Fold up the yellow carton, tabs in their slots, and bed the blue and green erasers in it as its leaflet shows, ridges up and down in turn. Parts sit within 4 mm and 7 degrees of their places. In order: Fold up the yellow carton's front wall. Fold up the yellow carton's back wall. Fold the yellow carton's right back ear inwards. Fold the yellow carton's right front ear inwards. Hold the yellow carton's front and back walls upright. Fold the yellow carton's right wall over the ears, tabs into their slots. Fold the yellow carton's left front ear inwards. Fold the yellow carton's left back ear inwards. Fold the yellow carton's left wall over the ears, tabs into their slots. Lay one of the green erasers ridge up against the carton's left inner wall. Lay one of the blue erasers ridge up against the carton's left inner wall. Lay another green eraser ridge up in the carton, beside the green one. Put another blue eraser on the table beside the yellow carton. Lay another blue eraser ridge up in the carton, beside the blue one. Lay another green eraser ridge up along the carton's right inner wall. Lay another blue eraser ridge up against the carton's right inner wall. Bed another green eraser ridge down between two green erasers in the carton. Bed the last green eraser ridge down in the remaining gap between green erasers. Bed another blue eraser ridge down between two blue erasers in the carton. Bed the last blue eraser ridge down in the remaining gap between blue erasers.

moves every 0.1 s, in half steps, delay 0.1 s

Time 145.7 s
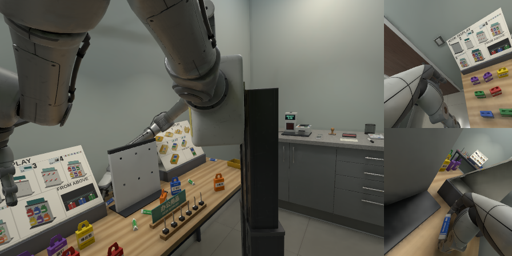C510 R381635501498600501464500407042t512511634i517590636m506547576r490544569e456542562 L398545348500600500595500469068t509506634i516391635m507453580r489457571e492464292

Rt500510499m501500497r500500497
R504500503t500509499i501488499m500500497r500500497
R503500505t500510499m500500497r500501497
Rt500511500m500500497r500501497
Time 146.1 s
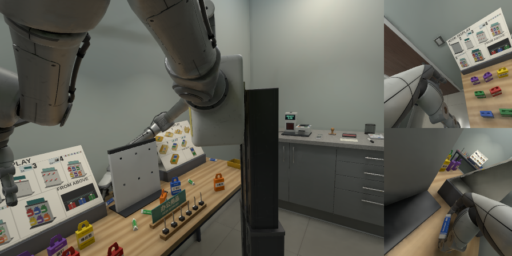C510 R382635501498600501464500407041t512511634i516589635m507547573r490544565e457542562 L398545348500600500595500469068t509506634i516391635m507453580r489457571e492464292

R503500505t500511500m500500497r500501497
Rt500510500m500500497
Rt500510499m500501498r499501498
R504500503t500510499m500501498
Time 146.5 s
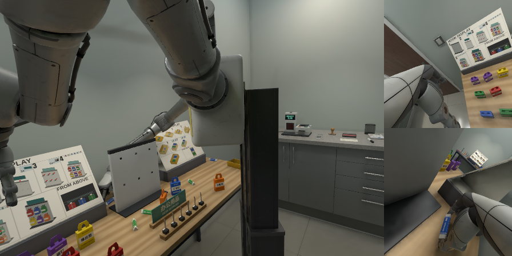C510 R382635501498600501464500407041t512511634i517590635m507548568r489545561e457542562 L398545348500600500595500469068t509506634i516391635m507453580r489457571e492464292

R503500505t500510499r500502499
Rt500510499
Rt500510500
R503500505t500510500
Rt500510500
